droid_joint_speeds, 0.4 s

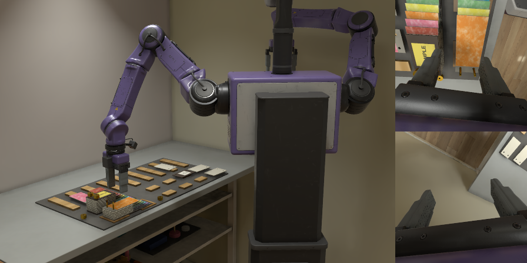R joints 143 19 60 82 102 113 -167, 483 -75 462, 0 0 -100, 0 100 0, 94. L joints 140 30 -71 129 81 -35 2, 109 552 105, 0 1 -100, -72 -69 0, 64. Torso joints 825. Base. Camera -1448 280 678, 97 -1 -24, -1 -100 -1

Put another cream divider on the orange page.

[0.01, 0.00, 0.00, 0.00, 0.00, 0.01, 0.00, 0.00, -0.20, -0.50, 0.69, -0.13, -0.24, 0.04, 0.27, 0.32, -0.002, 0.000, 0.000, 0.000]
